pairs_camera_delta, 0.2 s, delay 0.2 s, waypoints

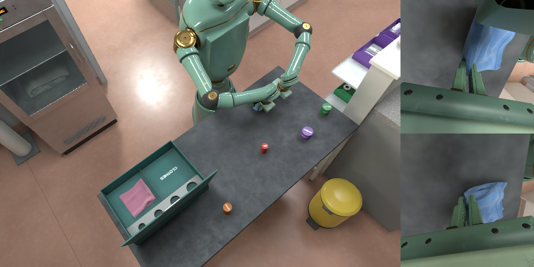R 331 -143 1609, -5 27 96, -63 -75 18, 7. L 417 -203 1636, -15 35 93, -61 -77 19, 8. Base. Camera 1398, -8 -50 -86

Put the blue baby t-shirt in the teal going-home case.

R: position x=+1 y=-17 z=-14 rotation rx=-2.4 ry=+1.5 rz=-0.8 grip=-2 | L: position x=+0 y=-16 z=-13 rotation rx=-2.2 ry=+1.6 rz=-0.8 grip=-2 | base forward=+0 left=+0 turn_left=+0.0
